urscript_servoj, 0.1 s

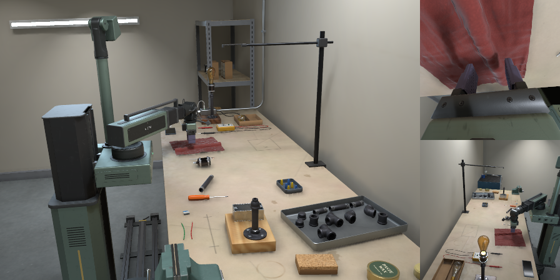R joints -54 74 49 0 -90 50, 359 422 62, -1 0 -100, 6 -100 0, 55. Torso joints 675. Base. Camera 237 -1675 705, 10 95 -30, 99 -12 -3
servoj([-0.9367, 0.074, 0.049, 0.0059, -1.5715, 0.8810])
rq_move(107)
set_torso([0.675])
set_base([0.000, 0.000, 0.0000])

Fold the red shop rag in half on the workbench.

servoj([-0.8467, 0.084, 0.060, -0.0022, -1.5684, 0.7735])
rq_move(180)
set_base([0.000, 0.000, -0.0002])
